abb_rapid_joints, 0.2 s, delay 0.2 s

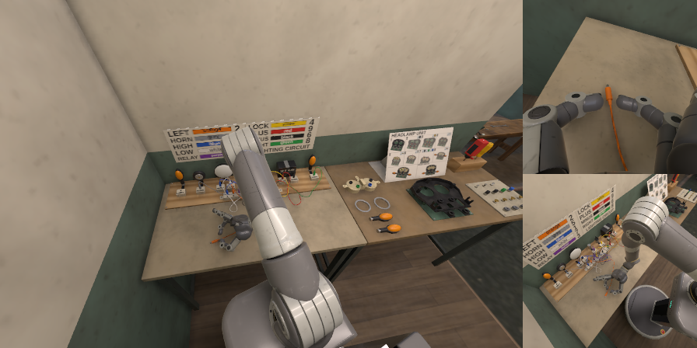R joints -2 60 -17 125 -55 -90 104, 479 125 44, 24 83 -50, 97 -18 17, 17, tips 0 -21 158, 30 124 157, 0 19 160, -30 125 157. Torso joints 866. Base. Camera 14 123 888, 64 -29 -71, -41 -91 0
MoveAbsJ [-1.5,59.9,-17.5,125.2,-54.6,-90.1,103.7], vmax, fine, tool0;
g_MoveTo 16.8;
Set_thumb [0.0,-21.0,158.1];
Set_index [30.3,124.4,157.3];
Set_middle [0.0,19.0,160.4];
Set_ring [-30.3,124.5,156.8];
Set_torso [866.3];
Set_base [0.0,0.0,0.0];

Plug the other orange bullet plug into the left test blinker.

MoveAbsJ [-2.5,61.8,-17.2,120.9,-57.8,-90.2,105.5], vmax, fine, tool0;
g_MoveTo 16.7;
Set_thumb [0.0,-21.0,158.2];
Set_index [30.3,124.8,157.2];
Set_middle [0.0,19.5,159.7];
Set_ring [-30.3,125.0,156.3];
